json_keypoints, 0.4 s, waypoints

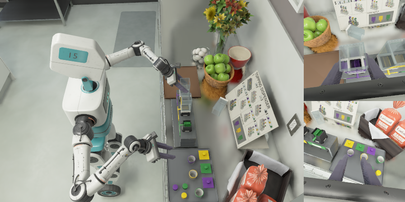R 499 -333 1143, 70 14 -70, 20 -98 0, 41. L 618 112 1139, 61 -1 -79, -1 -100 0, 59. Base. Camera 435 -870 2283, -2 61 -79, 100 -2 -4
{"right": {"points": [414.4, -350.1, 1226.6, 492.7, -303.5, 1142.8, 504.7, -363.4, 1143.0]}, "left": {"points": [544.0, 112.7, 1233.8, 617.4, 72.8, 1139.1, 618.2, 151.3, 1139.2]}, "base": [0.0, 0.0, 0.000]}

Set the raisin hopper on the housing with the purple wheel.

{"right": {"points": [414.5, -349.6, 1226.7, 492.8, -303.4, 1142.6, 504.5, -363.3, 1142.7]}, "left": {"points": [543.3, 112.6, 1226.5, 616.9, 75.2, 1131.8, 616.9, 149.7, 1131.7]}}
